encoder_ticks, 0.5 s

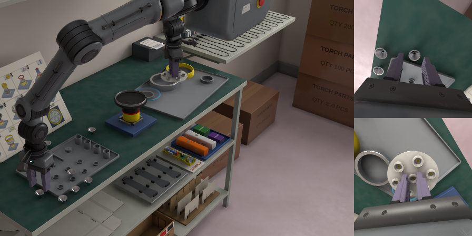R joints 72 35 -111 114 -69 -25 111, 315 -166 135, -3 -4 -100, -83 55 0, 20. L joints 61 78 -119 75 -33 7 14, 278 631 56, 0 0 -100, 98 19 0, 43. Torso joints 591. Base. Camera -791 1467 1125, 47 -71 -53, -82 -57 4
2862,2450,782,3343,1265,1762,3306,20,2748,2933,696,2904,1672,2123,2204,43,591,0,0,2048

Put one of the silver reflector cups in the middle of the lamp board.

2930,2182,759,3220,1243,1881,3486,15,2747,2933,695,2904,1673,2124,2204,43,592,0,0,2048
